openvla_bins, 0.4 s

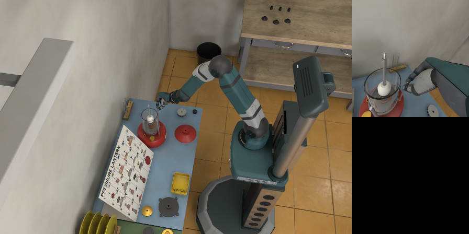R -99 -55 1913, -38 68 63, -44 -73 52, 0, tips 15 37 124, 16 56 126, 6 44 68. Base. Camera 1763, 0 -58 -81

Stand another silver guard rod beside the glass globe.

128 126 125 128 128 128 19 128 124 128 127 134 128 128 128 130 128 128 128
